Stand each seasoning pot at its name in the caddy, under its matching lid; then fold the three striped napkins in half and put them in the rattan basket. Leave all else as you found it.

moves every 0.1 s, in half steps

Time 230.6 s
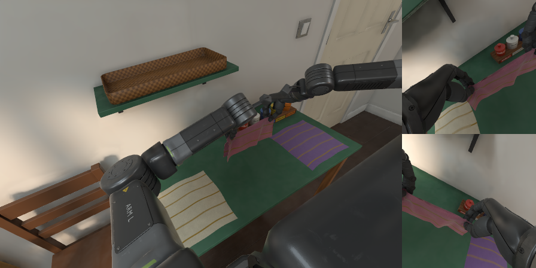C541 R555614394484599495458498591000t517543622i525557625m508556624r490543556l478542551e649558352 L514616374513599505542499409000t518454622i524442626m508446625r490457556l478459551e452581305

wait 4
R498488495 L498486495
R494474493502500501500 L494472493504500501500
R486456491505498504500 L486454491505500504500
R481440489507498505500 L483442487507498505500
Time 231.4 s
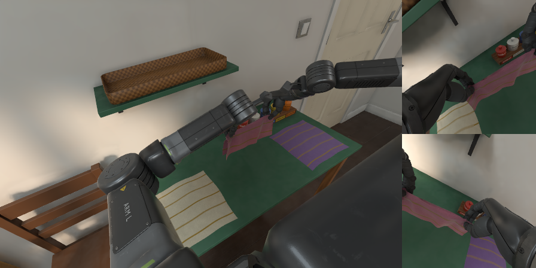C541 R554609393483598496458497591000t517543622i525557625m508556624r490543556l478542551e649557352 L513611373512599507542501409000t518454622i524442626m508446625r490457556l478459551e451579305

R480426486507498503500 L480426484507498503500
R476418485507498503500 L478416483509498504500
R473412486509498504500 L476410485509498505500e482450502
R471412485509498505500 L476412485509498505500e477434500
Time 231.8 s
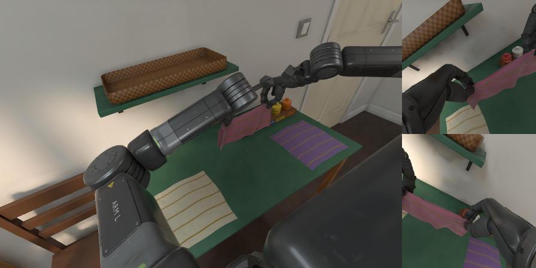C541 R550594391480598501457490590000t517543622i525557625m508556624r490543556l478542551e647555353 L508596371509599513543508410000t518454622i524442626m508446625r490457556l478459551e447572306

R471412485509498505500 L473410486511498506500e474422496
R470412484509498505500 L471410485511498506500e475430493
R467414485509498504500 L470412484509498504500e480444490
R464416489509498504500 L467414485509498504500
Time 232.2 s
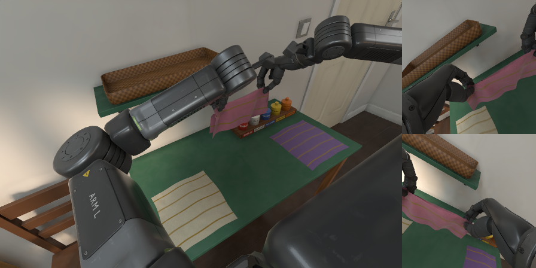C541 R544577389477597507456483588000t517543622i525558625m508556624r490543556l478542551e643550357 L503578369505598520544516412000t519454622i524442626m508446625r490457556l478459551e442558304

R461418490509498504500 L464416487509500505500
R459416491511498506500e459466523 L462414488509500505500
R459418491509498505500e460462521 L458416486509498505500
R456418492509498505500 L456416488511498504500
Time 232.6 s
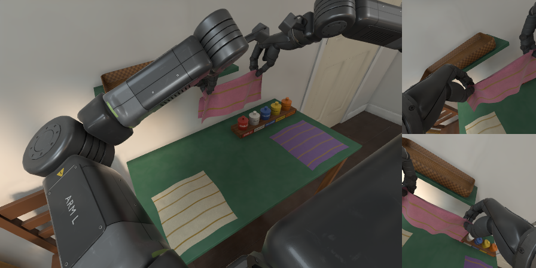C541 R536560388473596513456476586000t517543622i525558625m508556624r490543556l478542551e635544362 L495561367502596526544523413000t519454622i524442626m508446625r490457556l478459551e439550301

R454420491509498504500 L455418489511498504500
R451420494511498504500 L452420492509498505500
R447424499511498506500 L448422497509498505500
R443430509511498506500 L445426505509498505500
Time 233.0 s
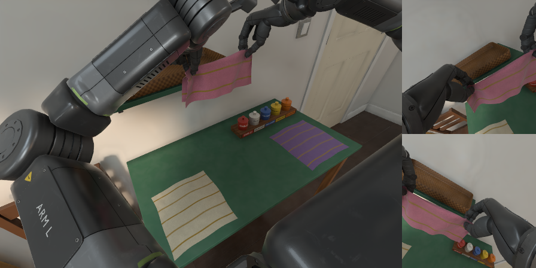C541 R526545388470594519455469584000t517543622i525558625m508556624r490543556l478542551e624537366 L485545366498595533544530416000t519454622i524442626m508446624r490457556l478459551e435543296

R441440521509498505500 L440438518509498504500e480478473
R439452531507500503500 L438450528509498504500e485480477
R444470535507500503500 L442470534507500503500
R453484534e463488507 L452482536506500502500
